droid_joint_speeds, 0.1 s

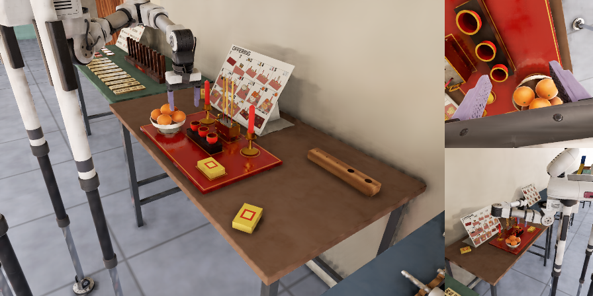R joints -21 100 91 136 84 86 2, 478 -232 176, 3 6 -100, -90 44 0, 80. Torso joints 683. Base. Camera -285 -1015 631, 68 54 -50, 63 -78 1

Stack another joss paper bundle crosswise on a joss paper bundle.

[-0.72, 0.04, 0.03, 0.23, 0.10, 0.02, 0.63, 0.27, 0.000, 0.000, 0.000, 0.00]
